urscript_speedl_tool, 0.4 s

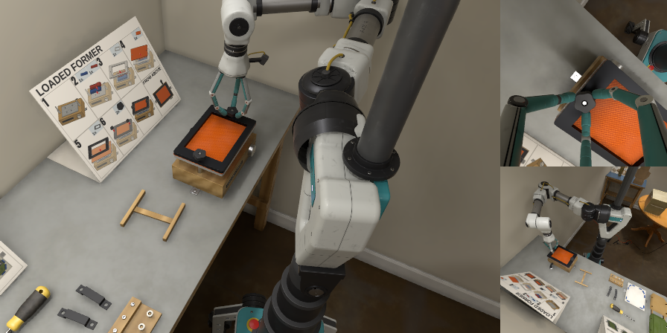R 15 800 910, 0 100 0, -25 0 -97, 29, tips 0 -20 198, 21 9 199, -14 13 199. Base. Camera 930, 7 75 66, 100 -9 0

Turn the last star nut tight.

speedl(in_tool([0.001, -0.001, 0.000, -0.01, 0.00, 0.53]), a=5)
rq_move(235)
set_thumb([0.000, 0.000, 0.000])
set_index([-0.007, 0.010, 0.000])
set_middle([-0.005, -0.004, 0.002])
set_base([0.000, 0.000, 0.000])
